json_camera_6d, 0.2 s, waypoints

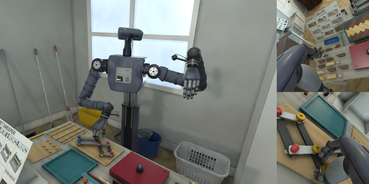R -269 320 1147, -6 95 31, -54 23 -81, 32, tips 16 23 124, 23 70 125, 7 70 125, -10 40 66, -21 39 60. L 249 4 852, -6 95 30, 27 -28 92, 96, tips 15 12 123, 21 -106 124, 4 -106 125, -13 -107 122, -28 -104 102. Base. Camera 718, 6 -95 -30
{"right": {"position": [-0.269, 0.320, 1.147], "rotation": [0.839, 0.213, -0.501, -0.541, 0.228, -0.810], "gripper": 0.032, "thumb": [0.016, 0.023, 0.124], "index": [0.023, 0.070, 0.125], "middle": [0.007, 0.070, 0.125], "ring": [-0.010, 0.040, 0.066], "little": [-0.021, 0.039, 0.060]}, "left": {"position": [0.249, 0.004, 0.852], "rotation": [-0.962, -0.136, 0.236, 0.266, -0.278, 0.923], "gripper": 0.096, "thumb": [0.015, 0.012, 0.123], "index": [0.021, -0.106, 0.124], "middle": [0.004, -0.106, 0.125], "ring": [-0.013, -0.107, 0.122], "little": [-0.028, -0.104, 0.102]}, "base": [0.000, 0.000, 0.000]}

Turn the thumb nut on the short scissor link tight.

{"right": {"position": [-0.275, 0.313, 1.168], "rotation": [0.840, 0.209, -0.500, -0.539, 0.228, -0.811], "gripper": 0.030, "thumb": [0.015, 0.024, 0.124], "index": [0.024, 0.070, 0.126], "middle": [0.007, 0.070, 0.125], "ring": [-0.010, 0.040, 0.065], "little": [-0.022, 0.039, 0.060]}, "left": {"position": [0.249, 0.004, 0.853], "rotation": [-0.962, -0.136, 0.236, 0.266, -0.278, 0.923], "gripper": 0.096, "thumb": [0.015, 0.012, 0.123], "index": [0.021, -0.106, 0.124], "middle": [0.004, -0.106, 0.125], "ring": [-0.013, -0.107, 0.122], "little": [-0.028, -0.104, 0.102]}, "base": [0.000, 0.000, 0.000]}
